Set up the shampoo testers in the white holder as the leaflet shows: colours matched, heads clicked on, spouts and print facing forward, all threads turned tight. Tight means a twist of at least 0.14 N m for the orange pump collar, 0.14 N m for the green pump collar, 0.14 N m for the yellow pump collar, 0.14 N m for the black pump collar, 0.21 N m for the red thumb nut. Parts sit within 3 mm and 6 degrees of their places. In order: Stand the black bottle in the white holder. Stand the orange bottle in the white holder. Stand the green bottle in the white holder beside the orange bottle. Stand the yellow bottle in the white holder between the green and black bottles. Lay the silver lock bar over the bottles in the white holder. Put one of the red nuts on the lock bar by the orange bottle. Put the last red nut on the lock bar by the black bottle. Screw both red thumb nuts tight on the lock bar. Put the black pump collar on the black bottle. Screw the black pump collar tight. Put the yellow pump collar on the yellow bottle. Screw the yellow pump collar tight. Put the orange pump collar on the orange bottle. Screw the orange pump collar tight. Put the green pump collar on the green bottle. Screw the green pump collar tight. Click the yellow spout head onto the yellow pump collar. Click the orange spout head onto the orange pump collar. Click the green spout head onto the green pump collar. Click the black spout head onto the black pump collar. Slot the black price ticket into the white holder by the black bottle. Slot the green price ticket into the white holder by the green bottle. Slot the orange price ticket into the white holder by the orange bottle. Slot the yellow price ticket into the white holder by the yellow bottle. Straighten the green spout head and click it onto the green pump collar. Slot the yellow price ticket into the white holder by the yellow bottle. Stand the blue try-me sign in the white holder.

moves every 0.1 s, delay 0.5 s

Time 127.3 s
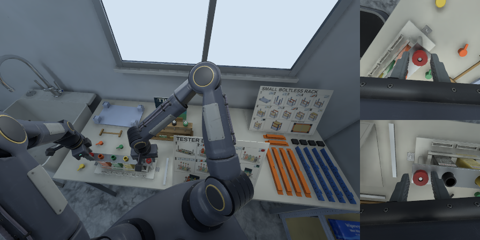C552 R460669318501600500405501469038e520568344 L385669324500600500430500571038e416552282 E475552

R500500500500455500500 L501500500500455500500e523510516
R500500499500478500500 L501499500500478501500
hold
hold
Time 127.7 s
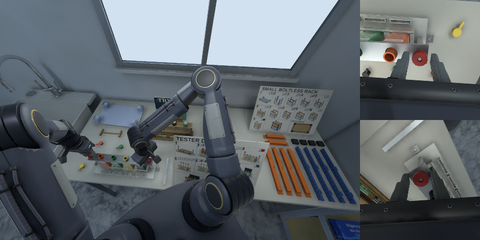C552 R460669317500600500474500404038e522574348 L384668324500600500403500478038e425553287 E475552

L500500499
hold
hold
L500500499
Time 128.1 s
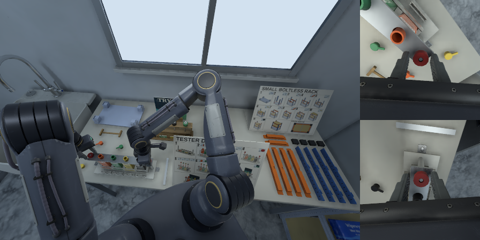C552 R460669318500600500514500401038e523577349 L385668324500600500420500440038e431555291 E475552

hold
hold
R501500499500500500480 L501499499500500500480
hold
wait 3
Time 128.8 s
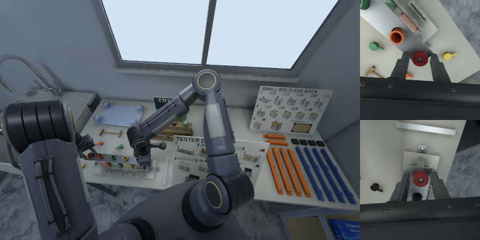C552 R460669318500600500514500401038e523577349 L384669324500600500419500441038e431555291 E475552

hold
hold
R500499501501515500500 L501500499500515500490
R500500501501538500500 L501500499500539500500
R500500501501555500500 L501500499500556499500
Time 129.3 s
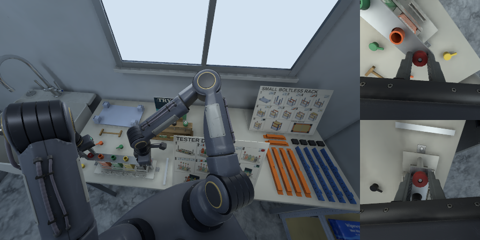C552 R460669317500600499514499401027e523577349 L384669324500600500419500441026e431555292 E475552

R500500501501560500500e496488493 L501500499500561499500
R500500501501561500500 L501500499500562500500
R501500501501561500500 L501500499500562500500
R501500501501560500500 L501500499500560499500
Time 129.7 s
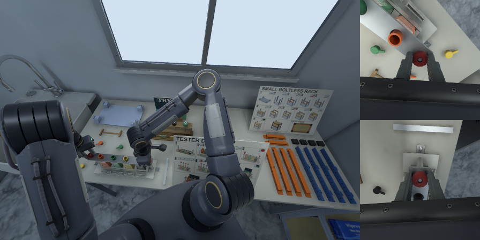C552 R460669317500600499490500401026e522575348 L384669324500600500407499463025e428554290 E475552

R501500502501561500500e495487491 L501500499500561499500
R501500502501561500500 L501500499500561500500
R501500502501560499500 L501500499500561500500
R502500501500560499500 L501500499500560500500
